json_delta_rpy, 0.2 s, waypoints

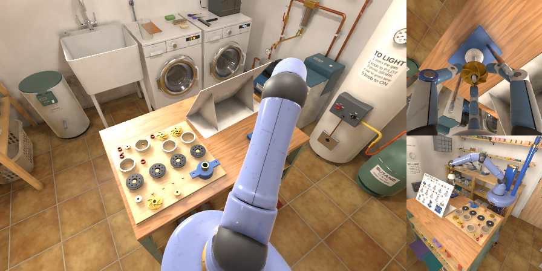R 423 -462 129, 0 0 -100, 95 31 0, 51, tips 0 -33 147, 29 17 146, -30 17 146. Base. Head -29 49. Camera 9 113 754, 58 -32 -75, -48 -88 0

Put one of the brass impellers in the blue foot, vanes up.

{"arm": {"position": {"x": 0.2, "y": -0.3, "z": -39.8}, "grip": 0.26, "thumb": {"thumb_x": 0.0, "thumb_y": 7.0, "thumb_z": -2.0}, "index": {"index_x": -6.0, "index_y": -3.0, "index_z": -1.0}, "middle": {"middle_x": 7.6, "middle_y": -4.6, "middle_z": -2.0}}, "base": {"forward": 0.0, "left": 0.1, "turn_left": 0.0}}
